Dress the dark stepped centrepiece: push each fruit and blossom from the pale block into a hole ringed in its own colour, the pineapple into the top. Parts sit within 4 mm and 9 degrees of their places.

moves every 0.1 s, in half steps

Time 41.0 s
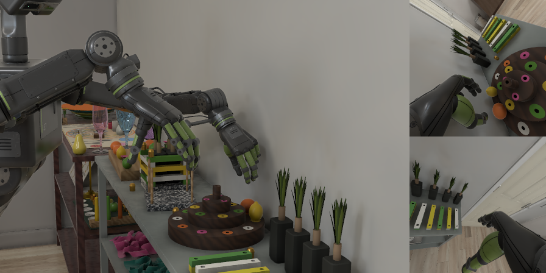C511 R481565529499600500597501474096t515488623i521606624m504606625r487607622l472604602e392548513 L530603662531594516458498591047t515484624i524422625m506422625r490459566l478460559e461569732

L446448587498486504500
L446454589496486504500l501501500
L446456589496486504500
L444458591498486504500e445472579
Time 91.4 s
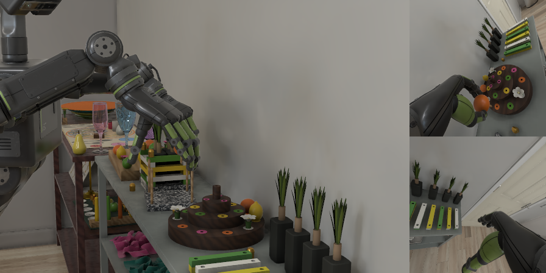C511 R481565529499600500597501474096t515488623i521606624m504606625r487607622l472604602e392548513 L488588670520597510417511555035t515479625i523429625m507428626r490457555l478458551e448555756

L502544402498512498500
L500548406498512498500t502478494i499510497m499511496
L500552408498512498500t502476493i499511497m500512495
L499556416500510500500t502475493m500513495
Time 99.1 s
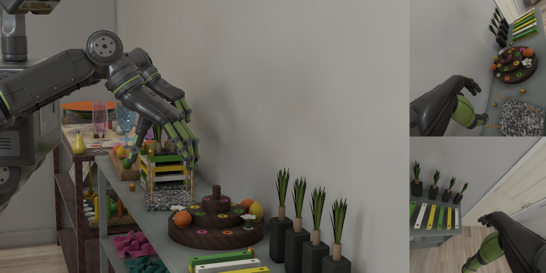C511 R481565529499600500597501474096t515488623i521606624m504606625r487607622l472604602e392547513 L480578716517598509414511550050t515486625i524421626m506421625r490460566l479461560e402548780

L456472601498492500500e382488508
L450476599498492502500
L444478597500494502500
L438480595500494502500
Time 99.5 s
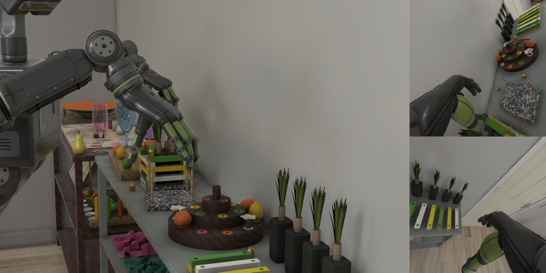C511 R481565529499600500597501474096t515488623i521606624m504606625r487607622l472604602e392548513 L469573737517598509412511546050t515486625i524421626m506421625r490460566l479461560e376546779

L436486593500494502500
L434492591500492502500e406512470
L432498589500492502500
L432506589500494502500
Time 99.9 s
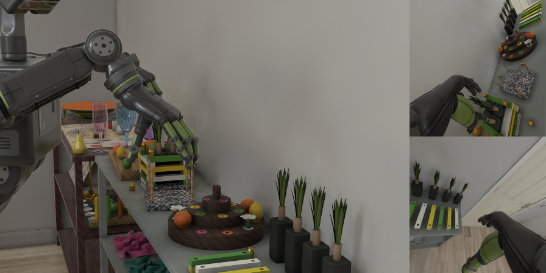C511 R481565529499600500597501474096t515488623i521606624m504606625r487607622l472604602e392547513 L455571756516598509409511541050t515486625i524421626m506421625r490460566l479461560e355547773

L432516591500494502500
L438526589500494502500
L444538589500494502500
L454548589500494502500
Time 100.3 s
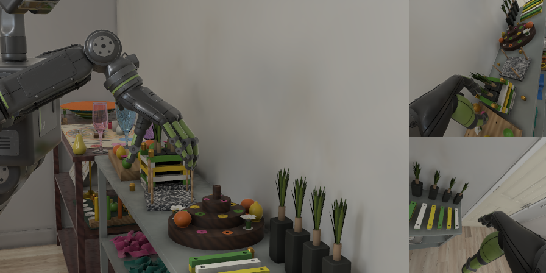C511 R481565529499600500597501474096t515488623i521606624m504606625r487607622l472604602e392547513 L441577775515599509408511537050t515486625i524421626m506421625r490460566l479461560e343551765

L462558587500494502500e488522490
L473568586500492502500e500526498
L479574582502492502500
L485578576502494502500
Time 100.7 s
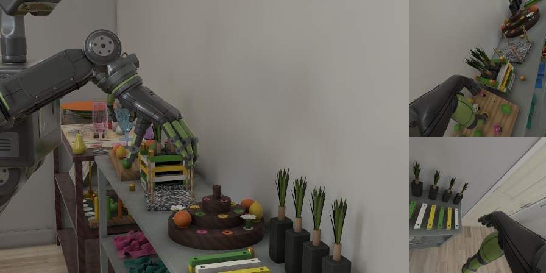C511 R481565529499600500597500474096t515488623i521606624m504606625r487607622l472604602e392548513 L434591794513599509406510532050t515486625i524421626m506421625r490460566l479461560e342556764

L491584570500494502500
L497586560500494502500
L499584548502494502500
L499570530502496502500
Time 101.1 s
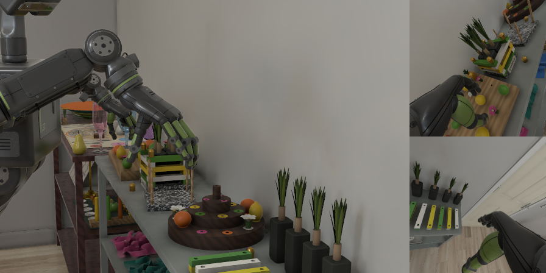C511 R481565529499600500597501474096t515488623i521606624m504606625r487607622l472604602e392548513 L432610807512599509404509528050t515486625i524421626m506421625r490460566l479461560e346561766

L500556516
L502540506
L502528500
L502516498
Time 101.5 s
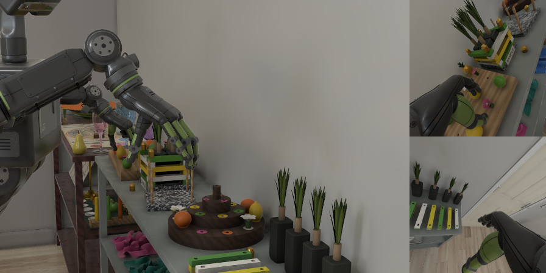C511 R481565529499600500597501474096t515488623i521606624m504606625r487607622l472604602e392548513 L432620809511599509404508527050t515486625i524421626m506421625r490460566l479461560e348564767

L500510500
L500504500
hold
hold
hold
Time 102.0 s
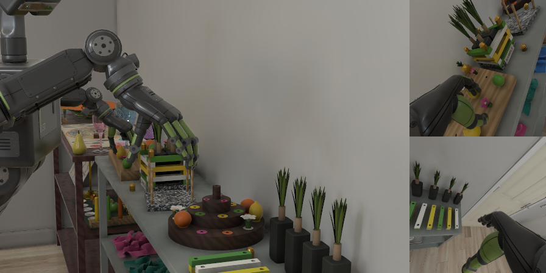C511 R481565529499600500597501474096t515488623i521606624m504606625r487607622l472604602e392548513 L432622809511599509404508527050t515486625i524421626m506421625r490460566l479461560e348565767

hold
L504500496
hold
hold
hold
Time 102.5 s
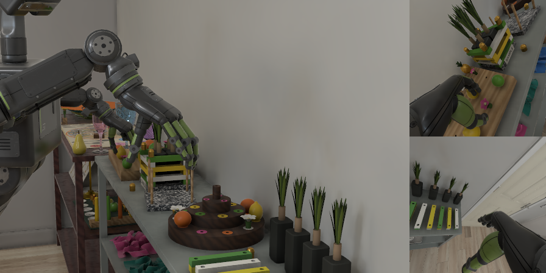C511 R481565529499600500597501474096t515488623i521606624m504606625r487607622l472604602e392548513 L432622809511599509404508527050t515486625i524421626m506421625r490460566l479461560e348565767

L502508498t500495500i500505500m500505500
L504518496
L502524498t500495500i500505500m500505500
L502522498t500496500m500502500
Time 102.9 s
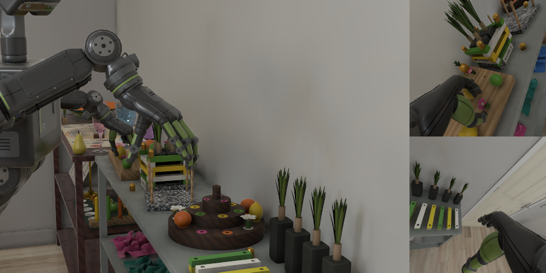C511 R481565529499600500597501474096t515488623i521606624m504606625r487607622l472604602e392548513 L433624808511599509404508527042t515482625i524425626m506425625r490460566l479461560e349566767

L502514500t501489498i499506499m500505499r500499498l500500498
L502508498t500499500i500501500m500501500r499500500l500500499
L500502498t500502500i500499500m500499500l500500501
Lr500500501l500500501
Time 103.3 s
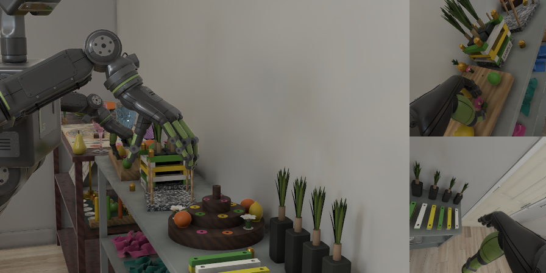C511 R481565529499600500597501474096t515488623i521606624m504606625r487607622l472604602e392548513 L433628808511599509404508527035t515477624i524428625m506428625r490460566l479461559e349567767

Lm500499500
hold
Lt500495500i500505500m500505500
L502498500500498500500
Lt500495500i500505500m500505500
